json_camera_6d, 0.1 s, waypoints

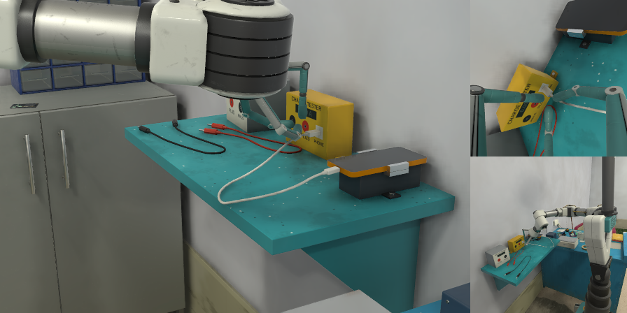R 128 -46 1173, 67 56 49, -62 78 -5, 18, tips 0 -15 168, 14 7 167, -13 8 167. Camera 375, -1 -95 -31
{"arm": {"position": [0.128, -0.046, 1.173], "rotation": [0.406, 0.271, -0.873, -0.625, 0.779, -0.048], "gripper": 0.018, "thumb": [0.000, -0.015, 0.168], "index": [0.014, 0.007, 0.167], "middle": [-0.013, 0.008, 0.167]}}

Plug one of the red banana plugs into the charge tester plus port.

{"arm": {"position": [0.090, -0.062, 1.189], "rotation": [0.712, 0.205, -0.671, -0.525, 0.791, -0.315], "gripper": 0.019, "thumb": [0.000, -0.015, 0.168], "index": [0.014, 0.008, 0.168], "middle": [-0.013, 0.008, 0.167]}}
